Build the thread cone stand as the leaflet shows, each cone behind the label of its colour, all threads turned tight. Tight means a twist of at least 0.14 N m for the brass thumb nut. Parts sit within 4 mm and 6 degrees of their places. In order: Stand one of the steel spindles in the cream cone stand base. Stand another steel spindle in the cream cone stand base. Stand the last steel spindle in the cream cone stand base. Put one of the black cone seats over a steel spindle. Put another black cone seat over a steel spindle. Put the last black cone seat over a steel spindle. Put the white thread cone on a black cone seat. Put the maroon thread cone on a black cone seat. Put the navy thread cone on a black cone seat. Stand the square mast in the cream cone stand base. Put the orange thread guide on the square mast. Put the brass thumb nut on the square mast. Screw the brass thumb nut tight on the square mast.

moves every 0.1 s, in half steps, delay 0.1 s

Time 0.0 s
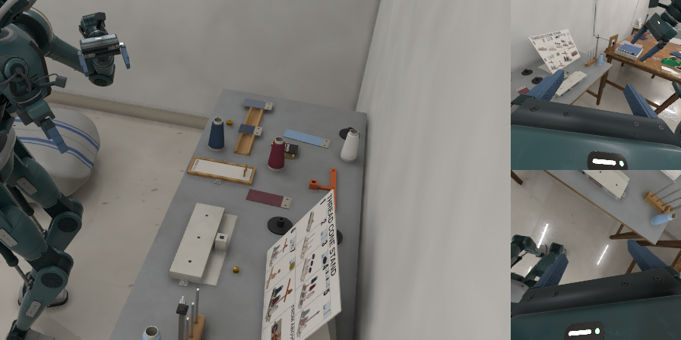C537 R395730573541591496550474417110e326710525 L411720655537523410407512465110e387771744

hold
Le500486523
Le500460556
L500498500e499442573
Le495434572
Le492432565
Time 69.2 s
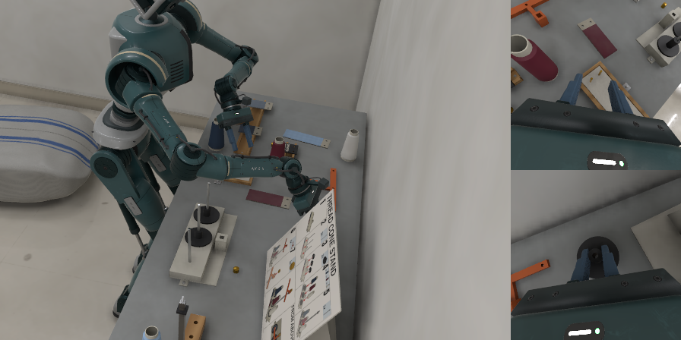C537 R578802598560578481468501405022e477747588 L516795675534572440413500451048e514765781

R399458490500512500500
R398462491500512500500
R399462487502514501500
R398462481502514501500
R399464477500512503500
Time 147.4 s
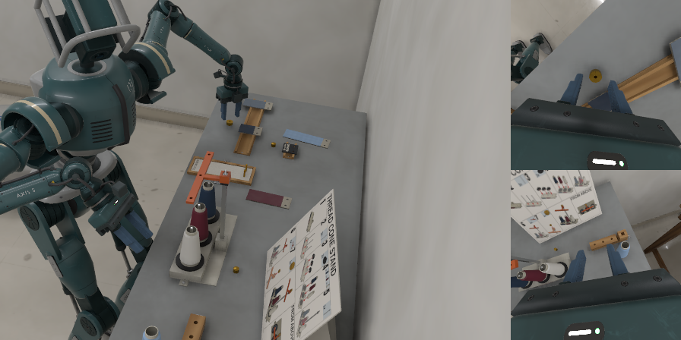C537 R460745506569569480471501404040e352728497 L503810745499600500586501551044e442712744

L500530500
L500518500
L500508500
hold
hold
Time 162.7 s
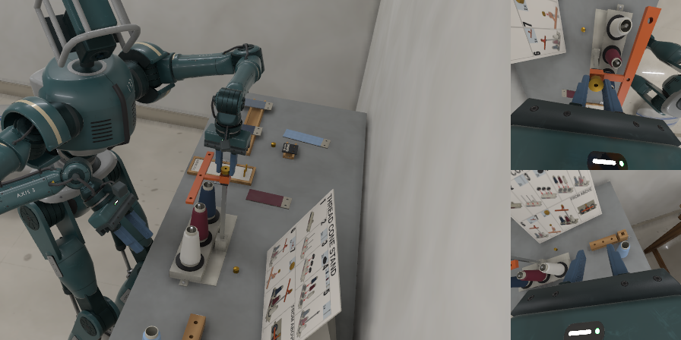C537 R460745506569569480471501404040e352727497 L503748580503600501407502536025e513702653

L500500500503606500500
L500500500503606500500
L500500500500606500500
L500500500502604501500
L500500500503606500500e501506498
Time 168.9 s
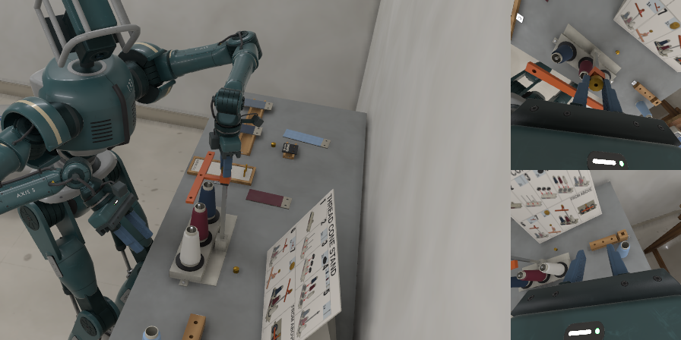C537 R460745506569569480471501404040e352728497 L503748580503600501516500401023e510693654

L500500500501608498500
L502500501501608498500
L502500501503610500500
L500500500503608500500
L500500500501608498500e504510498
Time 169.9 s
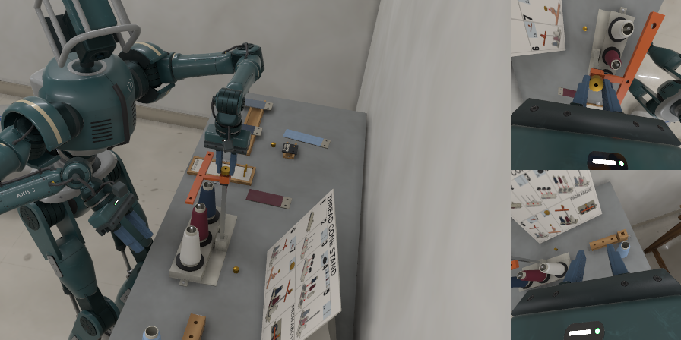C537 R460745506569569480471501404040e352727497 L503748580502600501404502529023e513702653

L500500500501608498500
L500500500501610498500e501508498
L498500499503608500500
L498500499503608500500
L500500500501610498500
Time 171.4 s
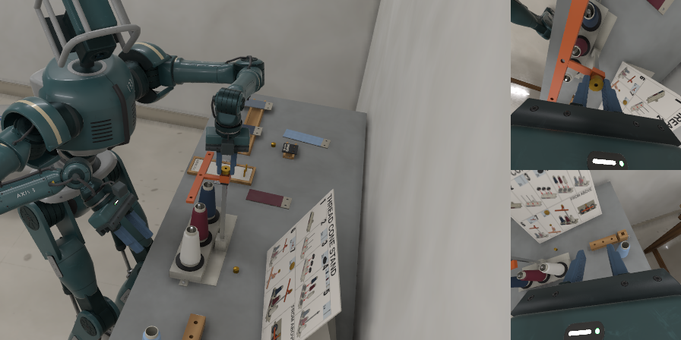C537 R460745506569569480471501404040e352728497 L503748580503600501600497504023e515710651

hold
L500500500500500500514
hold
hold
hold
L500500500500476500500
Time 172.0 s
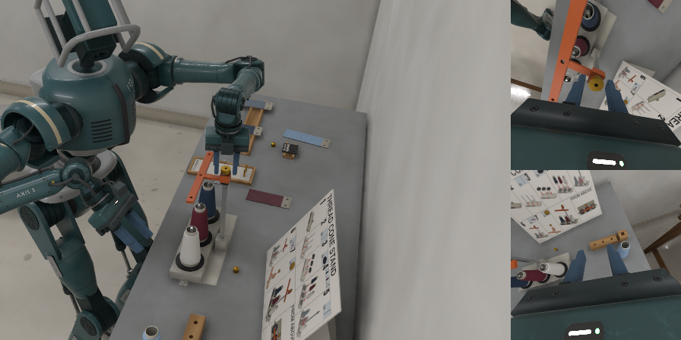C537 R460745506569569480471501404040e352728497 L503748580503600501600497503037e515710651

L500500500499434502500
L500500500499404502500e498486503
L500500500499394502500
L500498500497392500500
L500500500497392500500
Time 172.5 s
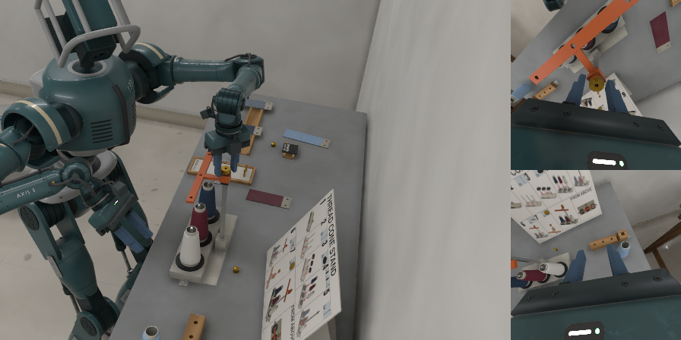C537 R460745506569569480471501404040e353728497 L503748580503600501580497561037e514708652

L500500500499392502500
L500500500499392502500
L500500500497392500500
L500500500497392500500e498484503
L500500500497392500500
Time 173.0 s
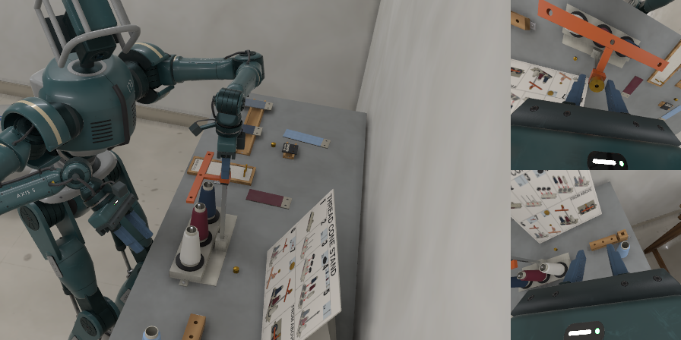C537 R460745506569569480471501404040e353728497 L503748580503600501491499600037e514706652

L500498500499392502500
L500500500499394502500
L501500498497392500500
L498500499497392500500
L499500502499394502500e495480503
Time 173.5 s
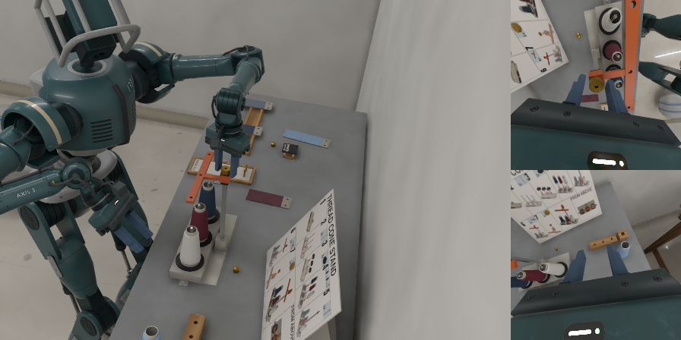C537 R460745506569569480471501404040e352727497 L503748580502600501411502545037e513703653

L500500500499394502500
L500500500498392499500
L498500499498392499500
L500498500497392500500
L500500500497392500500
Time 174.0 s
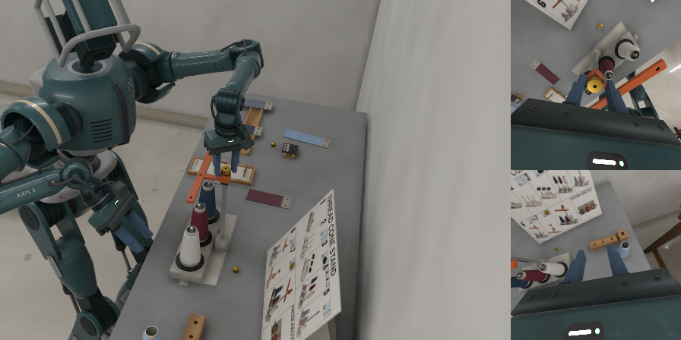C537 R460745506569569480471501404040e352727497 L503748580503600501414503449037e512698653

L500500500499392502500
L500500500499394502500e492480501
L500500500497394500500
L500500500497416500500
L500500500500460500500
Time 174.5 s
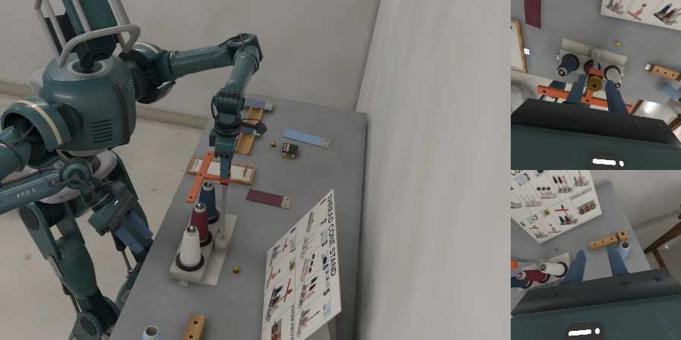C537 R460745506569569480471501404040e352728497 L503748580503600501497501400037e510693654

L500500500500490500500
hold
hold
L500500500500502500463
hold
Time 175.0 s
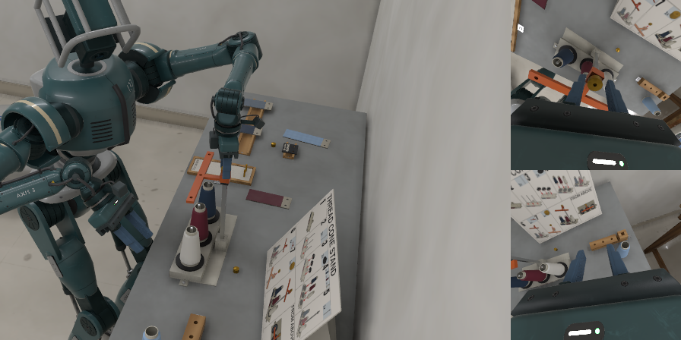C537 R460745506569569480471501404040e352728497 L503748580503600501515500401037e510693654

L501500498500500500500
hold
L500500500
hold
L500500500500524500500
L500500500500566500500
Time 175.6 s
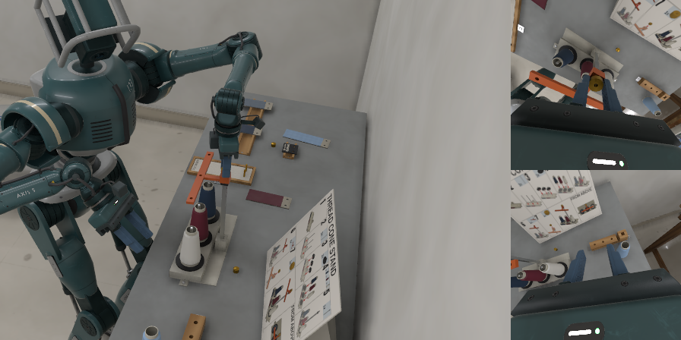C537 R460745506569569480471501404040e352728497 L503748580503600501515500401024e510693654

L500500500503598500500
L500500500503606500500
L500500500503608500500
L502500501501608498500e504512501
L500500500501610498500
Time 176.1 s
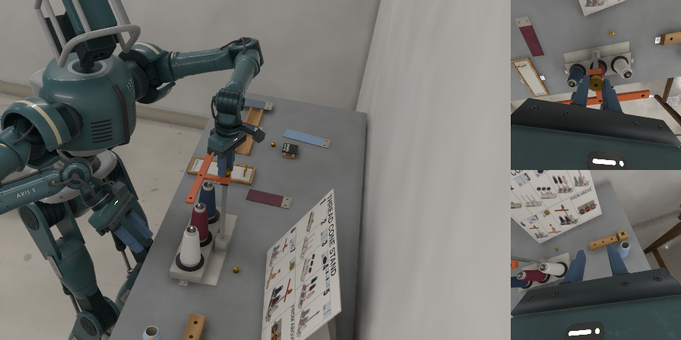C537 R460745506569569480471501404040e352728497 L503748580502600501438502422023e512697653

L500500500501610498500
L500500500503608500500
L500500500503606500500
L500500500501608498500
L500500500501608498500e503508500
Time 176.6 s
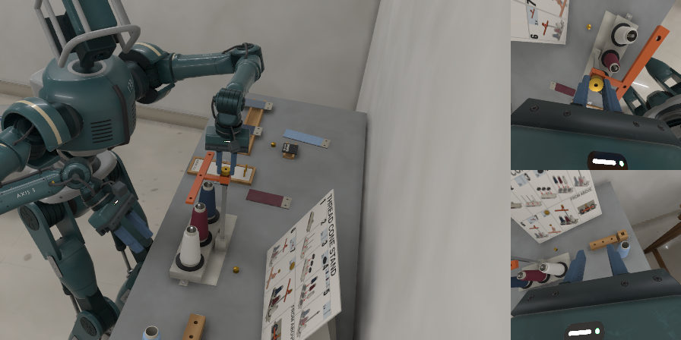C537 R460745506569569480471501404040e353728497 L503748580502600501401502512023e513701653

L500500500503608500500
L500500500503610500500
L500500500501610498500
L500500500501608498500
L500500500503608500500
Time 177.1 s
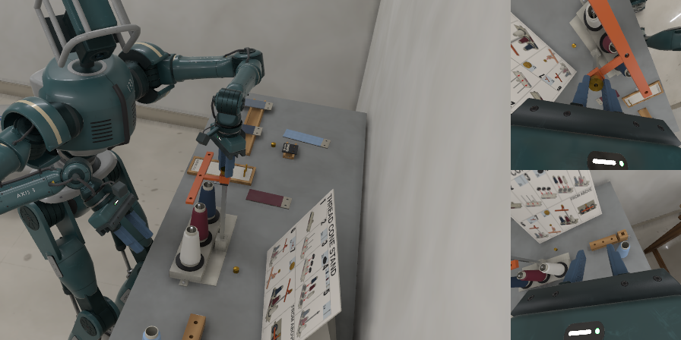C537 R460745506569569480471501404040e352728497 L503748580503600501449501586023e514705652

L500500500503608500500e501506498
L500500500503608500500
L499500502503606500500
L499500502503608500500
L500500500503610500500
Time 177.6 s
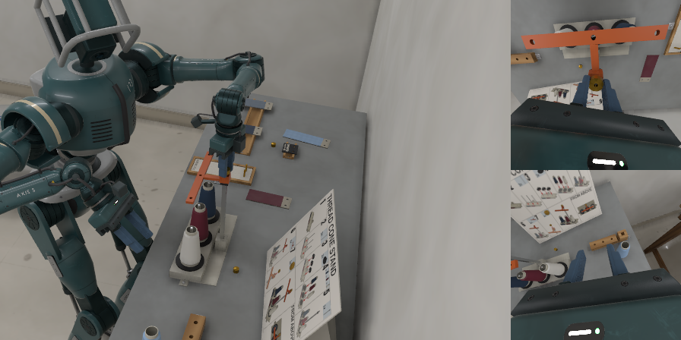C537 R460745506569569480471501404040e352727497 L503748580503600501553498584023e514708652

L500500500503610500500
L500500500503608500500
L499500502502582501500
L499500502500540500500
hold
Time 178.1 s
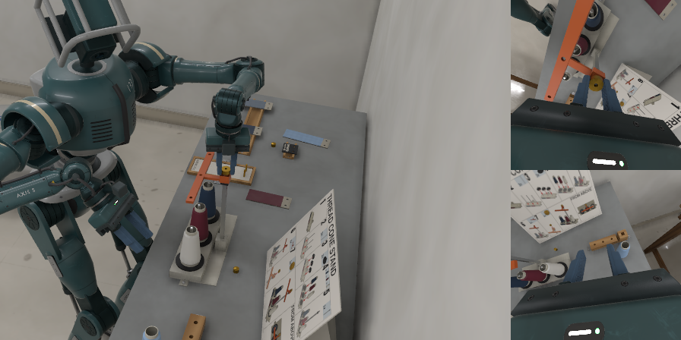C537 R460745506569569480471501404040e352727497 L503748580503600501600497506023e515711651

hold
L500500500502500501514
hold
L500500500500500500500
hold
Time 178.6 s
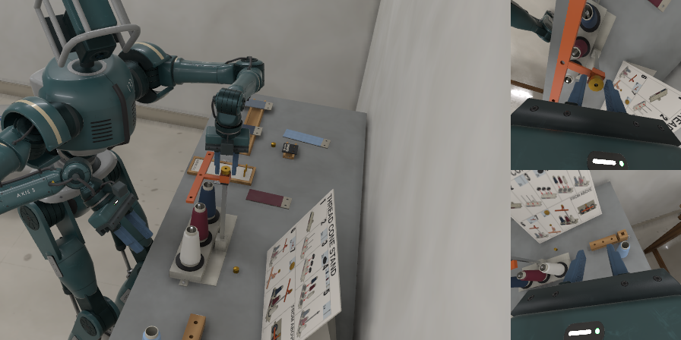C537 R460745506569569480471501404040e352727497 L503748580502600501600498501037e515711651

L500500500500492500500
L501500498500454500500e498486503
L501500498497414500500
L500498500497394500500
L499500502499390502500
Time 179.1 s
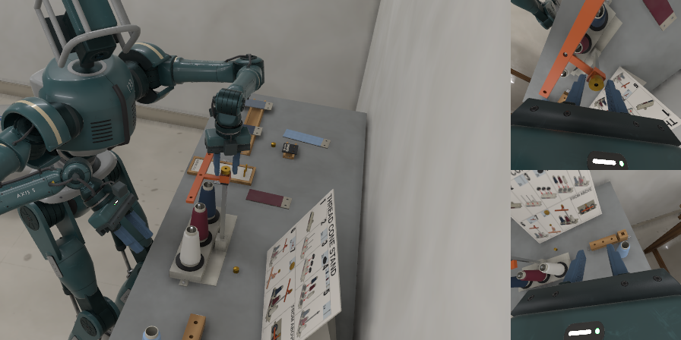C537 R460745506569569480471501404040e353728497 L503748580503600501594497533037e514709651

L500500500499390502500
L500500500497388500500
L500500500497390500500
L500500500497392500500
L500500500497390500500
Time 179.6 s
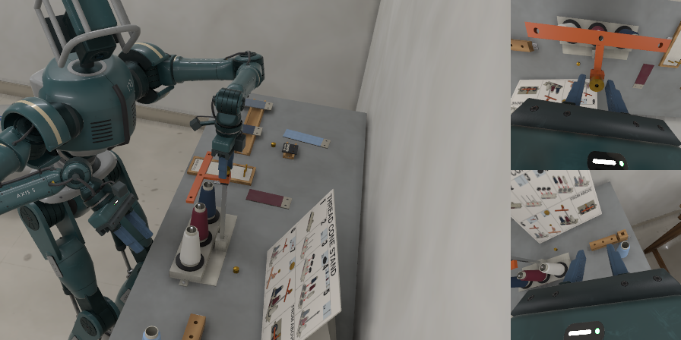C537 R460745506569569480471501404040e353728497 L503748580503600501520499598037e514707652

L500500500499390502500
L500500500499390502500e496482502
L498500499497390500500
L498500499497390500500
L500498500497390500500
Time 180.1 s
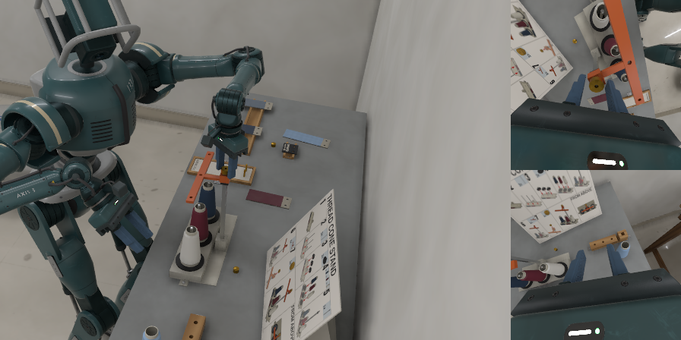C537 R460745506569569480471501404040e353728497 L503748580503600501427501568037e513703653

L500500500499390502500
L500500500499390502500
L500500500497390500500
L500500500497390500500e493478502
L500500500497392500500
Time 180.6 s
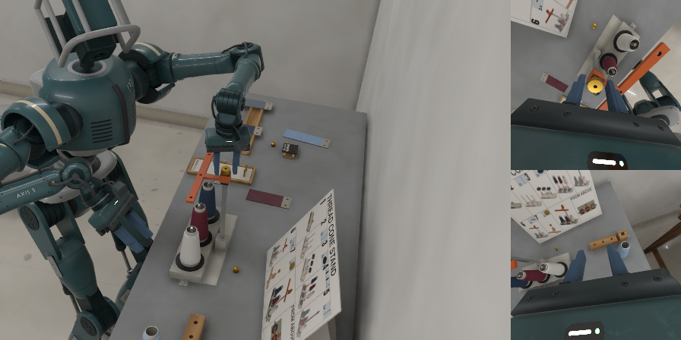C537 R460745506569569480471501404040e352728497 L503748580502600501404503471037e513700653

L500498500497390500500
L498500499499390502500
L500500500499390502500
L500500500499392502500
L500500500497392500500
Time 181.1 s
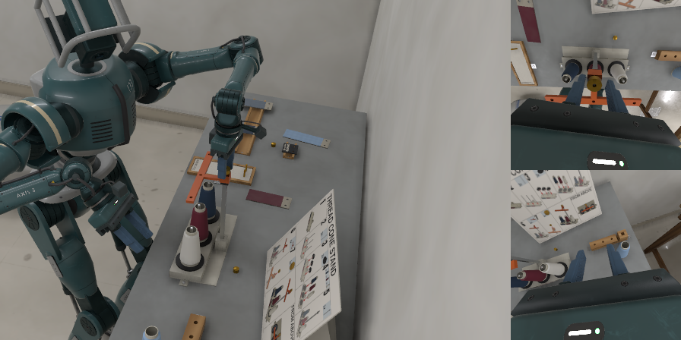C537 R460745506569569480471501404040e353728497 L503748580502600501475501403037e511695654

L500500500498390499500
L500500500499398502500e488474499
L500500500499436502500
L500498500500476500500
L500500500
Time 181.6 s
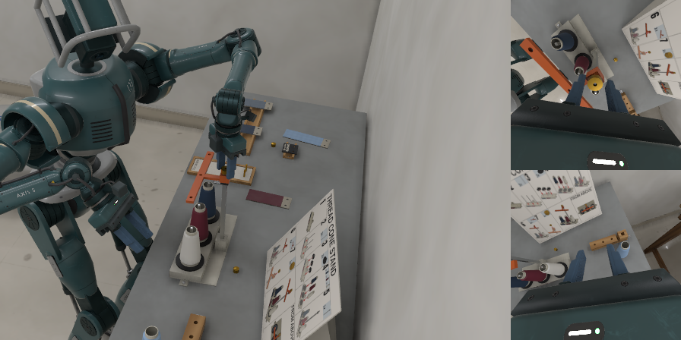C537 R460745506569569480471501404040e353728497 L503748580502600501559499419037e509690654

hold
L500500500500500500463
L500500500
L500502500500508500500
L501502498500544500500
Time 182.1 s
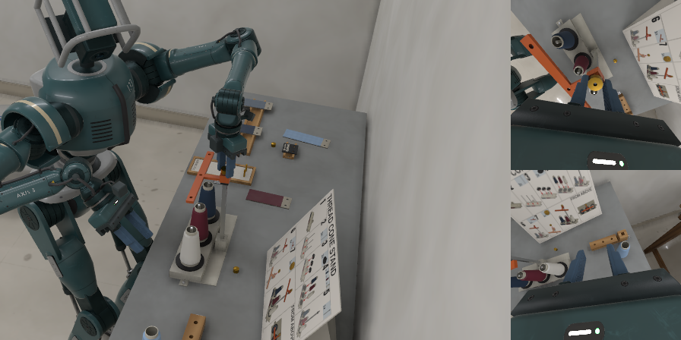C537 R460745506569569480471501404040e352728497 L503748580503600501560499420024e508690654

L503502500502582501500
L503502500502600501500
L503504500502604501500
L503504500502604501500
L503504500502604501500
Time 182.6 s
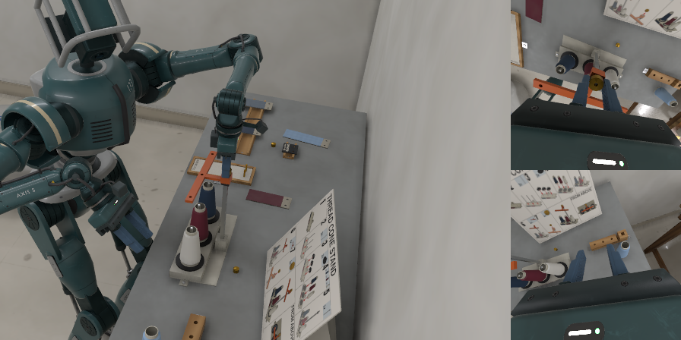C537 R460745506569569480471501404040e352728497 L503748580502600501485502401024e510694653

L503504500502604501500
L501504498502602501500
L501504498500602500500e504512498
L500504500500604500500
L500504500500604500500
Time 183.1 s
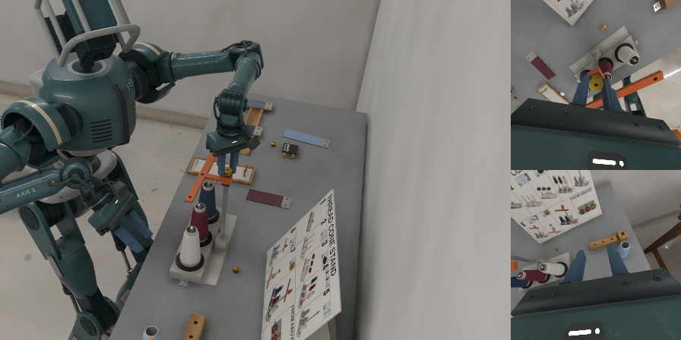C537 R460744506569569480471501404040e352728497 L504748579501600502410502456024e512699653

L500504500500604500500
L500504500502606501500
L500504500502604501500
L500504500500604500500
L500504500500604500500e501506498
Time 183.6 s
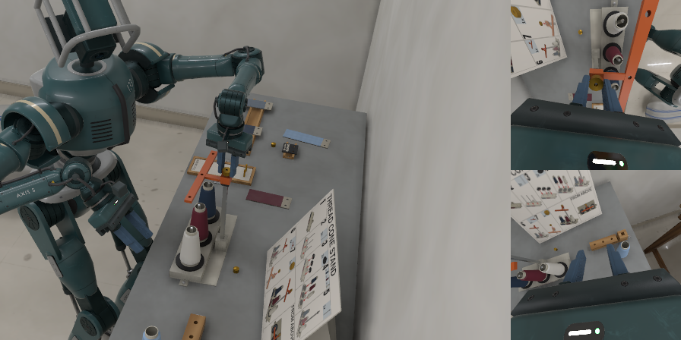C537 R460745506569569480471501404040e352728497 L504748579501600502413500549024e513703652

L500504500502604501500
L500504500503604500500
L500504500500604500500
L500504500502604501500
L500504500502604501500
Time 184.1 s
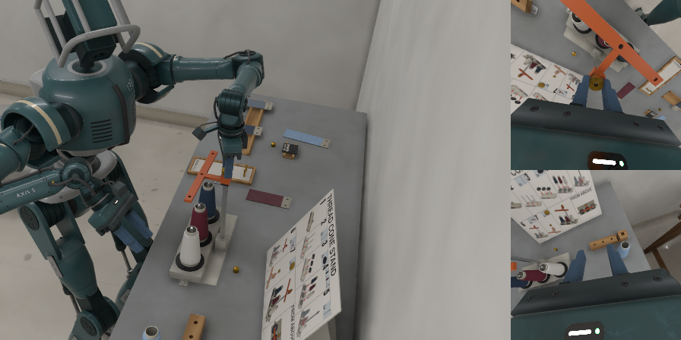C537 R460745506569569480471501404040e352728497 L504748579501600501491499600024e514706652

L500504500502604501500
L499504502500604500500
L499504502500598500500
L499504502501562498500
hold
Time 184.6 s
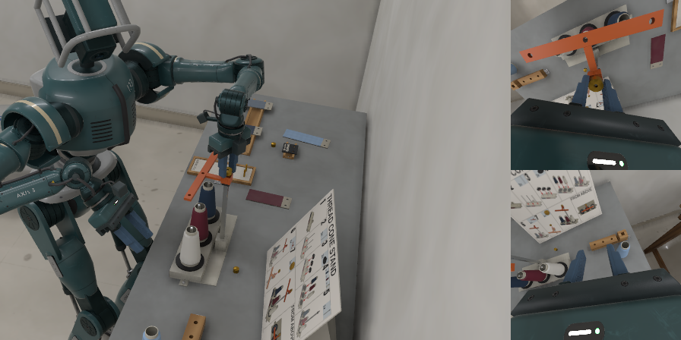C537 R460745506569569480471501404040e352728497 L504748579501600501573498569025e514709651

L498502499502506501500
hold
L500502500500500500500
hold
L500502500500506500500
L500502500500534500500e500498503
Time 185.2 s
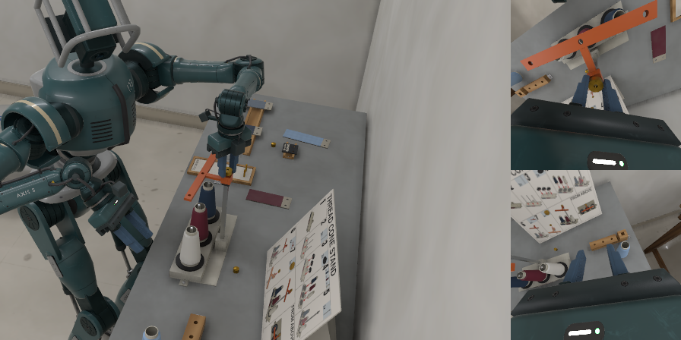C537 R460745506569569480471501404040e352728497 L504748579501600502576498565025e514710651

L500502500500558500500
L500502500500544500500
hold
hold
L500502500500500500500
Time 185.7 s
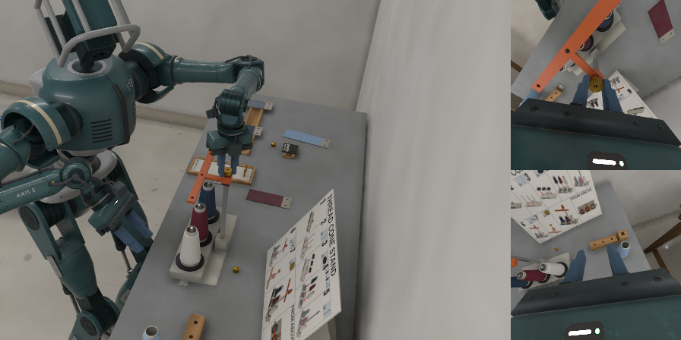C537 R460745506569569480471501404040e352728497 L504748579501600501592498540023e515710651

L500502500500506500500
L500502500500538500500
L500502500502566501500
L498502499502552501500
L498502499500522500500
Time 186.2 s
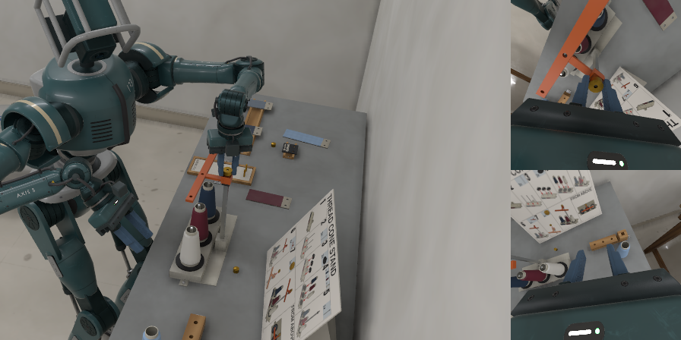C537 R460745506569569480471501404040e352728497 L504748580501600502599498516025e515711651

hold
hold
L500502500500502500535
hold
L500500500
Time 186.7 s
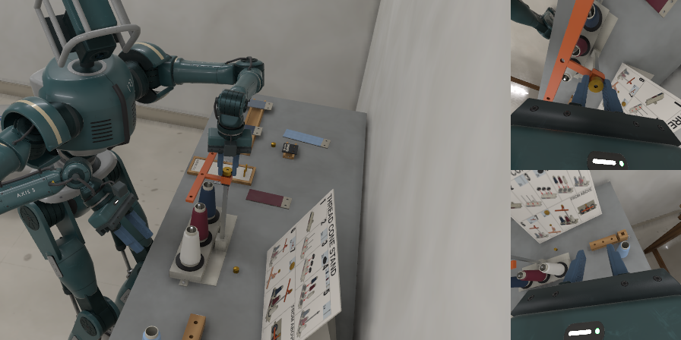C537 R460745506569569480471501404040e352728497 L504749579501600502600499507030e515711651

hold
hold
hold
L500486500
L500460500e493464502
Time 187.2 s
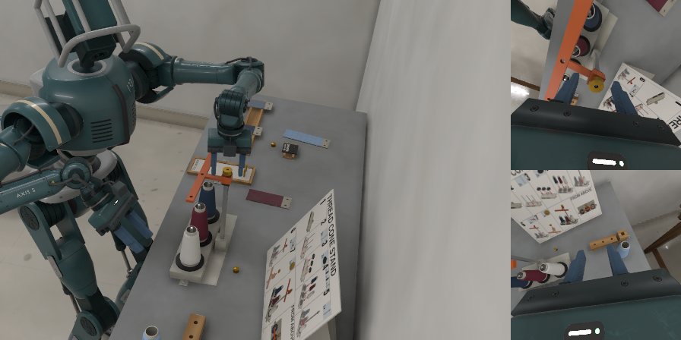C537 R460745506569569480471501404040e352728497 L504749579501600502600499506060e515711651

L506448512494500495500e493446525
L519452535483500486500
L528464552474500482500
L533476559470500479500
L533486559470500479500
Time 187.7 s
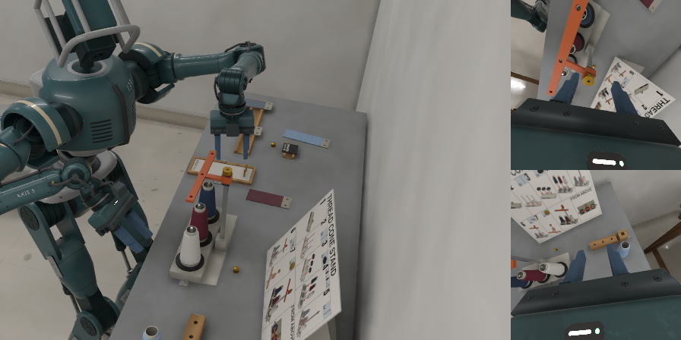C537 R460745506569569480471501404040e352728497 L507738586510599490599491507060e515703662

L533488559470500479500
L529488553475500480500
L522490543480500484500
L515494527486500489500
L507498513
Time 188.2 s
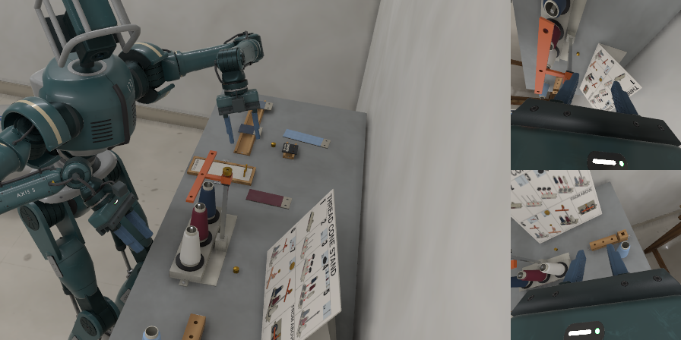C537 R460744506569569480471501404040e352728497 L515734600527590466596475511060e513709689

hold
hold
hold
hold
hold
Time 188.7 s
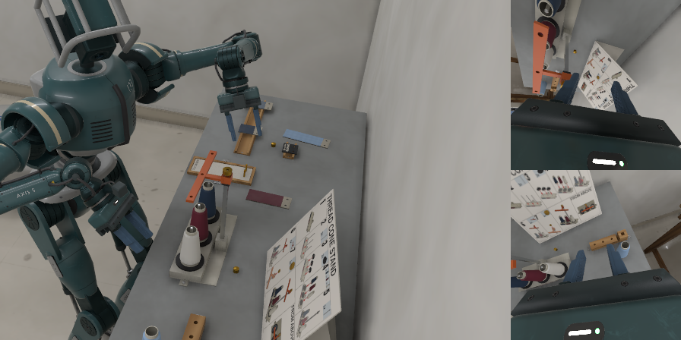C537 R460745506569569480471501404040e352728497 L516734602529589464596474512060e512709692

hold
hold
hold
hold
hold
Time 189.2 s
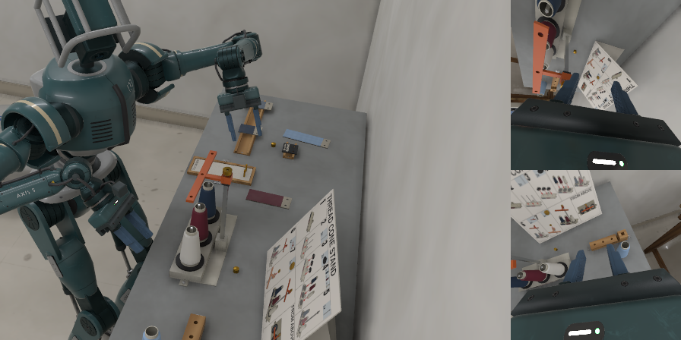C537 R460745506569569480471501404040e352728497 L516734602529589464596474512060e512709692

done
